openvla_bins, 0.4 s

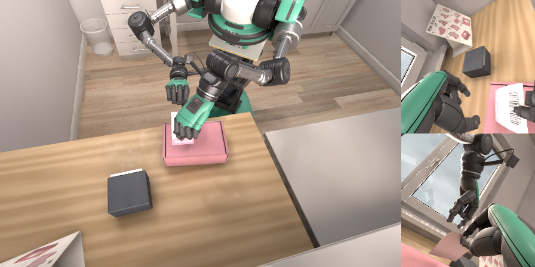R -57 -72 664, 4 100 -5, 7 -5 -100, 0, tips 17 43 124, 18 53 125, 6 45 63, -10 43 56, -22 42 51. L -36 -5 601, -2 57 82, 71 -57 41, 25, tips 15 -19 124, 15 -74 125, 6 -44 74, -10 -40 66, -21 -39 60. Base. Camera 1447, 5 -53 -84

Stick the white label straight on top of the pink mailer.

131 129 129 129 127 129 1 128 128 128 128 128 128 128 128 128 128 128 128 128 128 128 128 128 126 138 117 117 66 128 128 128 128 128 128 128 128 128 128 128 128 128 128 128 128 128 128
